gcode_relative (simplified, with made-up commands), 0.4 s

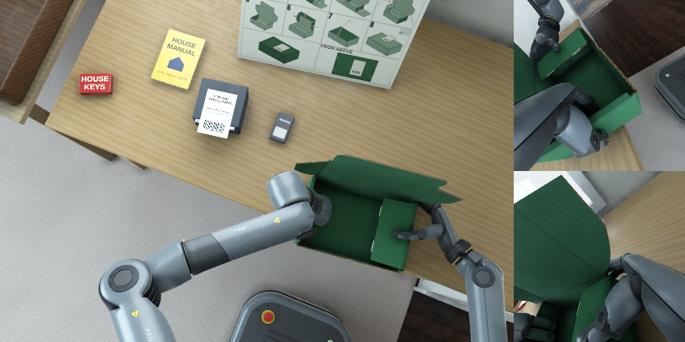R 571 -46 828, -15 96 -24, 96 9 -27, 96, tips 17 -9 122, 29 106 123, 6 107 124, -18 107 121. L 483 167 791, -5 19 -98, -15 97 20, 10, tips 15 -31 122, 24 -57 121, 6 -59 121, -14 -61 119. Base. Camera 378 253 1888, 15 6 -99, 37 -93 0

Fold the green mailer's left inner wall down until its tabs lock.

T2 G91 G1 X3.3 Y-2.3 Z6.4 A-6.7 B-1.2 C-0.1 S29.7
T2 M100 (thumb) 0.9 9.4 1.5
T2 M100 (index) 1.2 -11.1 2.2
T2 M100 (middle) 0.0 -8.5 2.1
T2 M100 (ring) -1.4 -7.1 2.3
